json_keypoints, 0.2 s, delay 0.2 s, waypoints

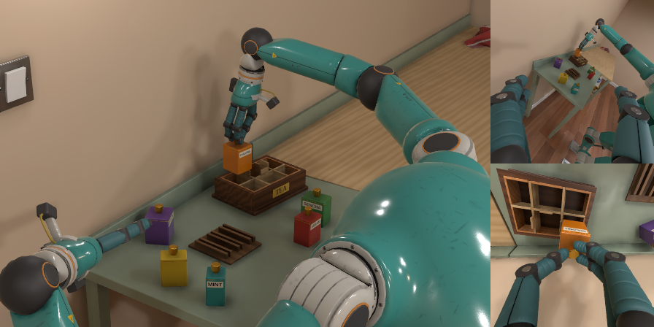R 662 -434 167, 18 2 -98, -4 100 1, 7, tips 0 -13 145, 12 9 146, -12 13 146. L 431 283 301, 37 -89 -27, -81 -45 38, 126, tips 0 75 145, 12 -74 147, -12 -74 147. Base. Camera -337 1046 918, 50 -76 -42, -83 -56 1
{"right": {"points": [639.8, -436.2, 285.1, 662.3, -447.2, 166.9, 661.2, -420.1, 167.3], "thumb": [0.0, -13.1, 145.1], "index": [11.5, 9.4, 146.1], "middle": [-11.5, 12.9, 146.4]}, "left": {"points": [387.0, 389.4, 333.2, 371.9, 249.8, 328.4, 489.9, 315.4, 272.6], "thumb": [0.0, 75.2, 145.4], "index": [11.5, -74.1, 146.5], "middle": [-11.5, -74.1, 146.5]}, "base": [0.0, 0.0, 0.000]}

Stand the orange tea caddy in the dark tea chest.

{"right": {"points": [642.7, -438.4, 265.3, 662.6, -444.7, 146.7, 661.2, -424.8, 147.1], "thumb": [0.0, -6.2, 142.5], "index": [11.5, 6.4, 145.1], "middle": [-11.5, 6.4, 144.1]}, "left": {"points": [387.1, 389.4, 334.0, 372.2, 249.8, 329.1, 489.9, 315.6, 273.1]}, "base": [-0.1, 0.5, 0.000]}
